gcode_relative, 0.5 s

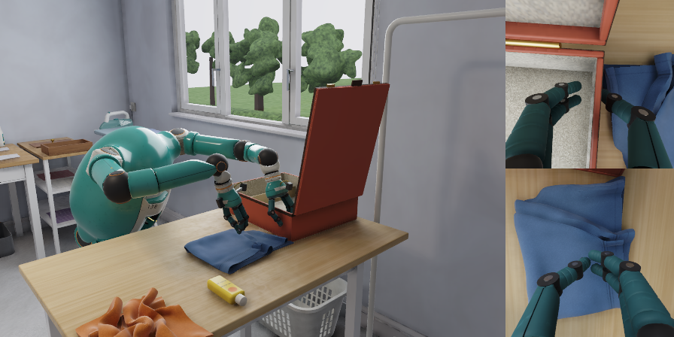R 591 -171 86, 20 22 -96, 93 -34 11, 0, tips 0 -7 146, 12 6 147, -12 9 147. L 693 -6 67, 33 -15 -93, -46 -89 -2, 24, tips 0 21 145, 12 -20 147, -12 -20 147. Base. Camera 1174 -1348 624, -40 88 -25, 91 41 -1

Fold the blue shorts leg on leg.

T1 G91 G1 X46.1 Y34.0 Z-7.8 A7.5 B0.8 C-1.8 S0.0
T1 M100 (thumb) 0.0 12.0 -6.7
T1 M100 (index) 0.0 -9.0 -4.4
T1 M100 (middle) 0.0 -8.9 -4.2
T2 G91 G1 X0.0 Y0.0 Z0.0 A0.0 B0.0 C0.0 S23.4
